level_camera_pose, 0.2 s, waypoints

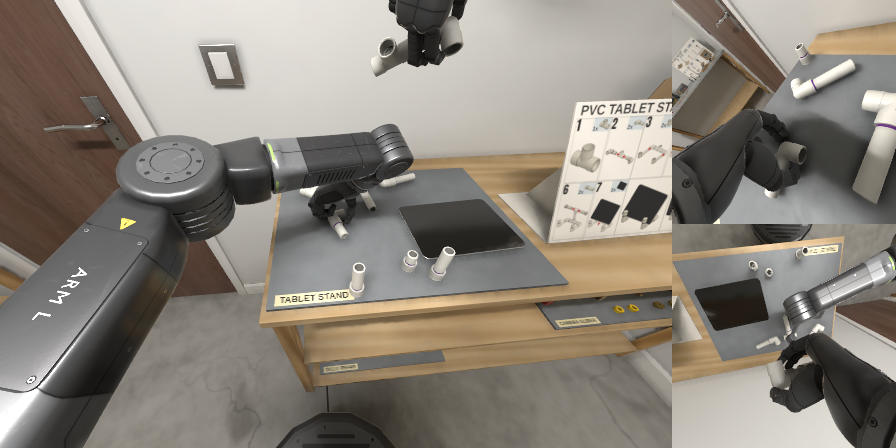R 157 34 423, 50 48 72, -44 86 -27, 36, tips 15 21 124, 24 72 126, 6 71 125, -10 43 56, -22 42 50. L -4 381 410, 0 100 0, 94 0 -34, 52, tips 15 -13 124, 24 -81 125, 6 -80 125, -10 -40 66, -21 -39 60. Base. Head 0 35. Camera 410, 0 71 71, 100 0 0
R539508356550548572456586473036t500500500i500500500m500500500r500500500l500500500 L499595352500600500594500466052t500500500i500500500m500500500r500500500l500500500 B500500500 E500500

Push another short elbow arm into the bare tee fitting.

R539508356550548572456586473021t503530491i500485496m499485494l501499501 L499595352500600500594500466038t500491500i500509500m500509500r500500501l500499500 E499501
